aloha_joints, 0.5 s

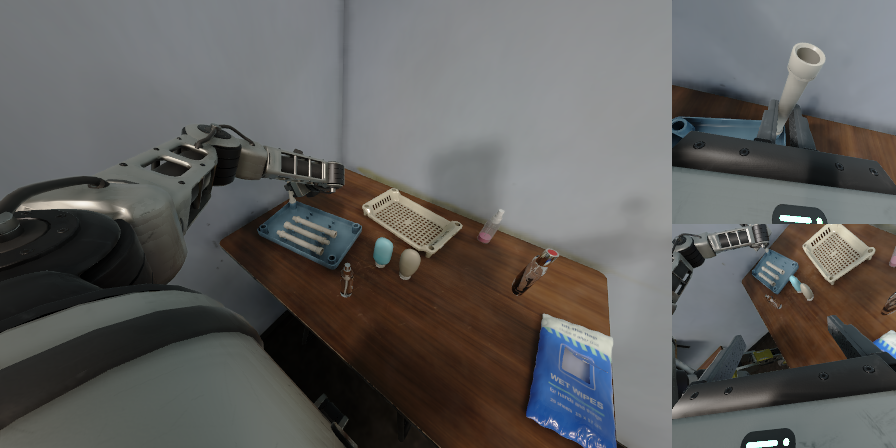R joints 54 46 -20 117 -74 90 5, 387 -130 353, 10 78 -62, 86 -38 -33, 110. L joints 77 51 -107 68 -143 90 -57, 494 557 99, 0 87 -50, 100 0 1, 16. Torso joints 380. Base. Head 39 43. Camera 100 47 509, 57 46 -68, 63 -78 0
[1.346, 0.883, -1.861, 1.184, -2.495, 1.571, -0.994, 0.14, 0.940, 0.805, -0.356, 2.040, -1.294, 1.564, 0.090, 1.00, 0.380, 0.000, 0.000, 0.000, 0.680, 0.755]

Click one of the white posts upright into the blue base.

[1.364, 0.916, -1.862, 1.239, -2.482, 1.569, -1.004, 0.00, 0.951, 0.801, -0.358, 2.036, -1.292, 1.568, 0.096, 1.00, 0.378, 0.000, 0.000, 0.000, 0.679, 0.754]
